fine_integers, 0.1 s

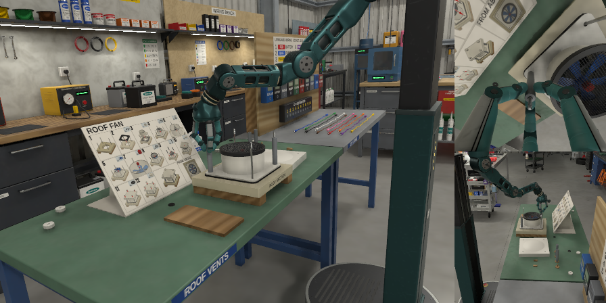R 443 441 956, 0 2 -100, -95 -30 -1, 13, tips 0 -14 152, 13 8 151, -14 8 152. Base. Camera -268 1293 1233, 58 -78 -26, -81 -58 -6
44336,44109,95626,-25146,18503,138,1343,0,-1395,15190,1311,757,15143,-1383,798,15164,0,0,0

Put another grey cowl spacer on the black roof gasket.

44358,44051,95633,-25137,18501,132,1657,0,-1642,15193,1488,873,15149,-1522,921,15172,1,0,-5
